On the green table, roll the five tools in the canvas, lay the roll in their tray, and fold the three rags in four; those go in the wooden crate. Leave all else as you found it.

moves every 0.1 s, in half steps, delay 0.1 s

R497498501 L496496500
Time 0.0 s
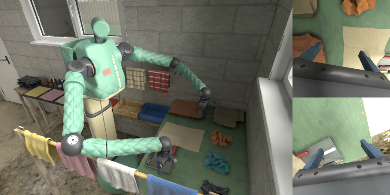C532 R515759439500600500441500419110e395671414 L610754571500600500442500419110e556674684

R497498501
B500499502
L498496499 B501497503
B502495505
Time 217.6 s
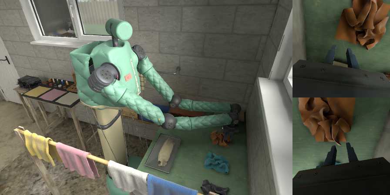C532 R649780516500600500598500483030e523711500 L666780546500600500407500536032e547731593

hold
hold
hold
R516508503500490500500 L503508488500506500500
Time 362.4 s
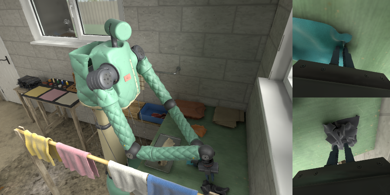C532 R586768421520597485590476464019e461750471 L576798472504600507453508412012e538738589

hold
L498506504500500500497
hold
L498506504
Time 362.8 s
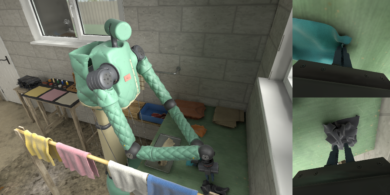C532 R586768421520597485590476464019e461750471 L576798472503600507453508412004e538738589

hold
L498506504499500502497
hold
hold
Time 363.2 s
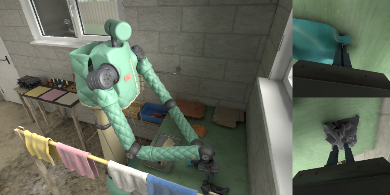C532 R586768421520597485590476464019e461750471 L576798472503600507453507412003e538738589

L500492504
L501480507
L503468508498500499505
L502462510
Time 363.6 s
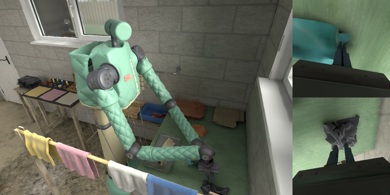C532 R586768421520597485590476464019e461750471 L577795472503600507453507412002e538737590

L504462511
L503462512
L506462516498500499500
L509462519494500498500
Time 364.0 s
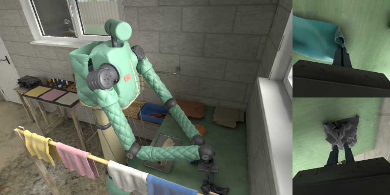C532 R586767421520597485590476464019e461750471 L577788474503600506453507412003e540737592

L513462525492500499500
L515462530492500499500
L514466532492500499500e516494533
L515472535492500499500
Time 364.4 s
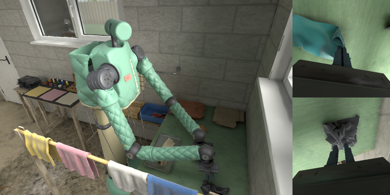C532 R586768421520597485590476464019e461750471 L581780480505600500453502412003e542737601

L514480532491500501500
L514484532488500502500
L513486530488500502500
L513488530488500502500
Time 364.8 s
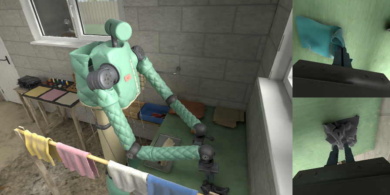C532 R586768421520597485590476464019e461751471 L584777485504600494453496412003e542737607

L513488530488500502500
L514490532488500503500
L514492532488500503500
L513494530488500502500
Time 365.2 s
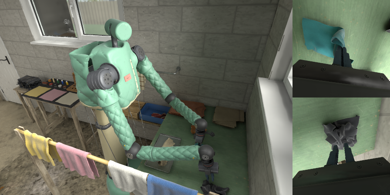C532 R586768421520597485590476464019e461751471 L587775492502599485454488412003e542737616

L507496518
L503498508
L499498502500500500500
hold
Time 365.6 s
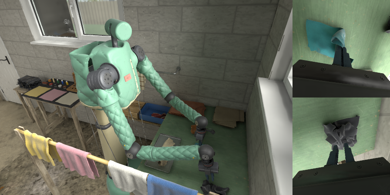C532 R586767421520597485590476464019e461751471 L589775495502598481454484413003e541738621

hold
hold
L496496500
L495496502
hold
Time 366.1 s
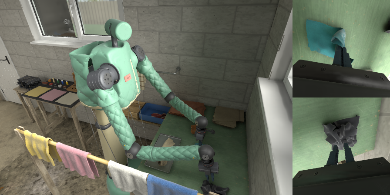C532 R586768421520597485590476464019e461751471 L588775495501598481454484413003e540738621

hold
hold
L506498516492500503500
L513500530484498506500
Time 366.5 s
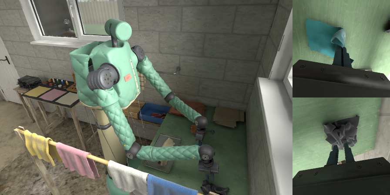C532 R586768421520597485590476464019e461751471 L588775495501598481454484413003e540738621

L516504539481498509500
L513504536483498510500
L514506534483500510500
L512506527483500510500
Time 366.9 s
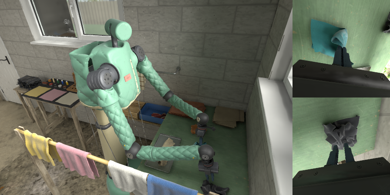C532 R586767421520597485590476464019e461751471 L592776502495595469456470415003e537739630

L511510524485498509500
L511510524487498505500
L508512523489500506500
L508512521489500506500
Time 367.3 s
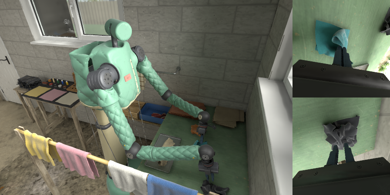C532 R586768421520597485590476464019e461751471 L594779508490591459459459419003e534740637

L507514518489500506500
L507516518487498505500
L505516518489498506500
L504516515489500506500
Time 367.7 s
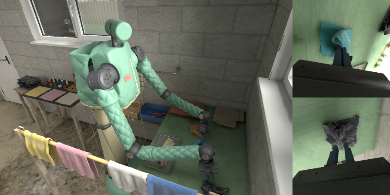C532 R586767421520597485590476464019e461751471 L596782512486586451461450422003e531740641

L503516512489500506500
L503518512491500505500
L503516512492500503500
L503516512492502503500
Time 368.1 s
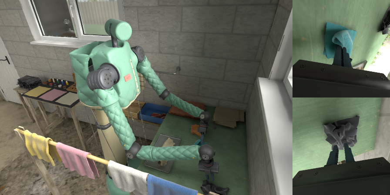C532 R586767421519597485590476464019e461751471 L598786514483582446463443426003e528741643

L502518512492502503500
L501518509494500504500
L501520509494500504500
L501518507494500504500
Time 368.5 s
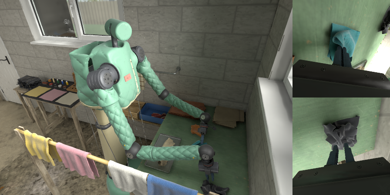C532 R586767421520597485590476464019e461751471 L599791517480579442465439429003e526742644

L500510504495500502500
hold
hold
hold
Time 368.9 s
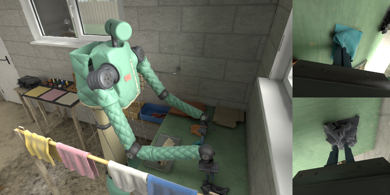C532 R586767421519597485590476464019e461751471 L599793518479577439465436431003e525743644

hold
hold
L497496497
hold
L497496497
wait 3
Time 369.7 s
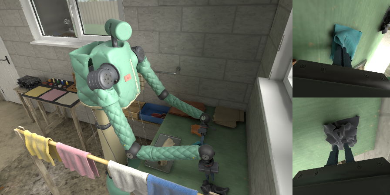C532 R586767421520597485590476464019e461751471 L599793517479577439465436431003e525743644

L498496499500500500516
hold
hold
hold
hold
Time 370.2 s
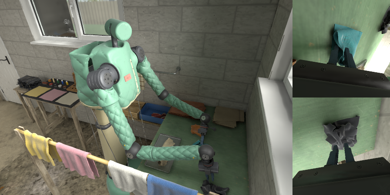C532 R586767421519597485590476464019e461751471 L599793517479577439465436431019e525743644

hold
L504490515503500499500
L511482531
L512476533505500498500
